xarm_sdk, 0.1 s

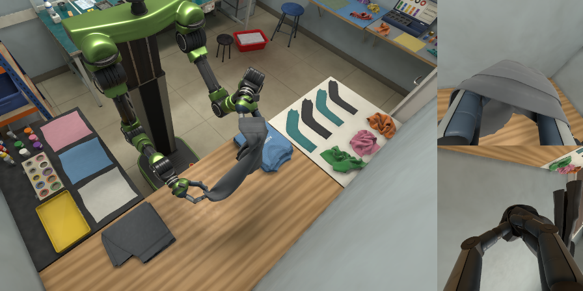R 688 -160 1123, 77 61 -18, -61 79 7, 0, tips 0 -6 142, 12 9 145, -12 9 145. L 699 61 1428, 86 -35 -36, -31 -94 16, 0, tips 0 3 141, 12 -10 145, -12 -8 145. Base. Camera 982 -423 2160, -37 39 -84, 65 76 7
right.set_servo_cartesian([688.0, -159.8, 1122.8, 159.9, 78.8, -161.9])
right.set_gripper_position(0)
right.move_thumb(0.0, -6.2, 141.9)
right.move_index(11.5, 8.8, 145.4)
right.move_middle(-11.5, 8.7, 145.2)
left.set_servo_cartesian([699.2, 61.1, 1428.1, 156.4, -66.6, 3.6])
left.set_gripper_position(0)
left.move_thumb(0.0, 3.1, 141.0)
left.move_index(11.5, -9.6, 145.3)
left.move_middle(-11.5, -8.4, 144.5)
base.move(0.0, 0.0, 0.0)

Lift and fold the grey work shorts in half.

right.set_servo_cartesian([683.0, -155.1, 1114.5, 163.0, 79.4, -158.9])
right.move_thumb(0.0, 10.0, 133.6)
right.move_index(11.5, -5.1, 138.3)
right.move_middle(-11.5, -6.6, 138.4)
left.set_servo_cartesian([703.4, 63.5, 1436.6, 161.3, -66.9, 0.3])
left.move_thumb(0.0, -9.8, 133.7)
left.move_index(11.5, 4.8, 138.8)
left.move_middle(-11.5, 4.4, 138.3)
